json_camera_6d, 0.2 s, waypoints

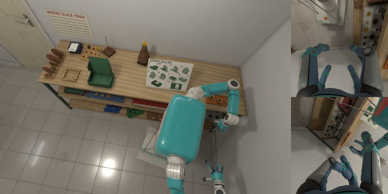R 513 501 1132, 19 -55 81, 38 -72 -58, 0, tips 0 23 84, 73 0 123, 0 12 125, -67 0 127. L 593 250 1260, -5 45 89, -50 -78 37, 69, tips 0 41 123, 41 0 123, 0 -41 123, -41 0 123. Base. Camera 2176, 5 -44 -90
{"right": {"position": [0.513, 0.501, 1.132], "rotation": [-0.905, -0.418, -0.078, 0.383, -0.721, -0.578], "gripper": 0.000, "thumb": [0.000, 0.023, 0.084], "index": [0.073, 0.000, 0.123], "middle": [0.000, 0.012, 0.125], "ring": [-0.067, 0.000, 0.127]}, "left": {"position": [0.593, 0.250, 1.260], "rotation": [-0.862, 0.434, -0.262, -0.505, -0.782, 0.365], "gripper": 0.069, "thumb": [0.000, 0.041, 0.123], "index": [0.041, 0.000, 0.123], "middle": [0.000, -0.041, 0.123], "ring": [-0.041, 0.000, 0.123]}, "base": [0.000, 0.000, 0.000]}

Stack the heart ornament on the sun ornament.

{"right": {"position": [0.513, 0.500, 1.132], "rotation": [-0.906, -0.417, -0.077, 0.381, -0.722, -0.578], "gripper": 0.000, "thumb": [0.000, 0.023, 0.085], "index": [0.073, 0.000, 0.124], "middle": [0.000, 0.007, 0.124], "ring": [-0.067, 0.000, 0.127]}, "left": {"position": [0.592, 0.248, 1.261], "rotation": [-0.862, 0.435, -0.262, -0.505, -0.781, 0.367], "gripper": 0.069, "thumb": [0.000, 0.042, 0.123], "index": [0.041, 0.000, 0.123], "middle": [0.000, -0.041, 0.124], "ring": [-0.041, 0.000, 0.124]}, "base": [-0.001, -0.001, 0.025]}
